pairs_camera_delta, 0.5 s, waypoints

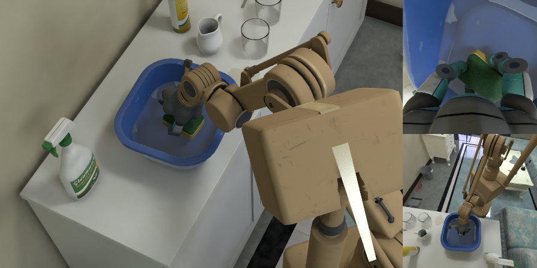R -70 -57 1745, -33 29 90, 79 61 9, 50, tips 0 -18 121, 39 22 120, -38 22 120. Camera 1509, -8 -54 -84

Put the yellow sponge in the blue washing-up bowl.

position x=-2 y=+7 z=+4 rotation rx=-0.1 ry=+0.0 rz=+0.0 grip=-15 thumb thumb_x=+0 thumb_y=+2 thumb_z=-1 index index_x=-2 index_y=-2 index_z=-1 middle middle_x=+2 middle_y=-1 middle_z=-1
